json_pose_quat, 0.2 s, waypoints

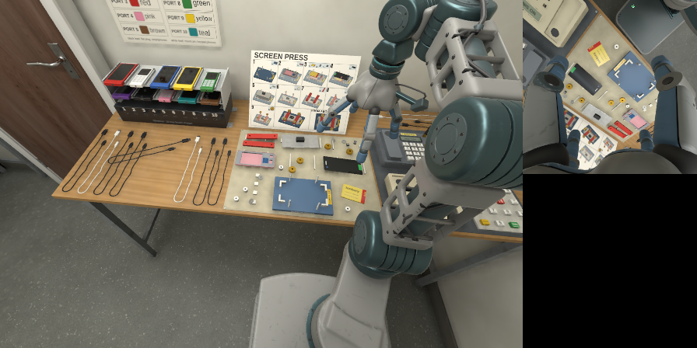R 495 -15 278, 0 0 -100, 0 100 0, 160, tips 0 -93 158, 93 0 158, 0 93 158, -93 0 158. Base. Camera 14 173 691, 59 8 -80, 13 -99 0
{"arm": {"position": [0.495, -0.015, 0.278], "rotation": [0.000, 0.000, -1.000, 0.000], "gripper": 0.160, "thumb": [0.000, -0.093, 0.158], "index": [0.093, 0.000, 0.158], "middle": [0.000, 0.093, 0.158], "ring": [-0.093, 0.000, 0.158]}, "base": [0.000, 0.000, 0.000]}

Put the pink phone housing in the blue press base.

{"base": [0.029, 0.001, 0.099]}
